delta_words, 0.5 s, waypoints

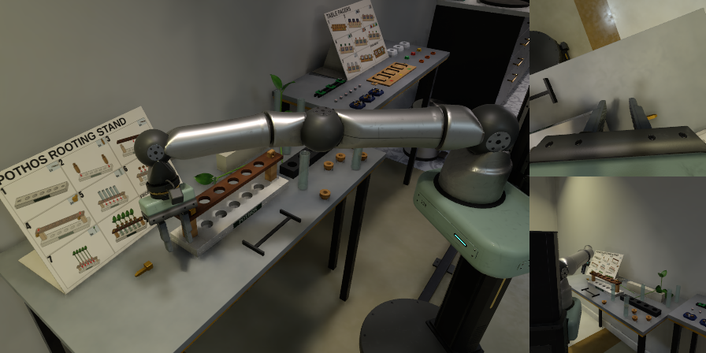R -192 638 673, 15 97 -20, -81 0 -59, 38. Camera 1523, 0 57 82, 100 0 0

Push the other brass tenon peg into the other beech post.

R left 19 down 17 away 2 tipnear 3 cw 34 tipright 1
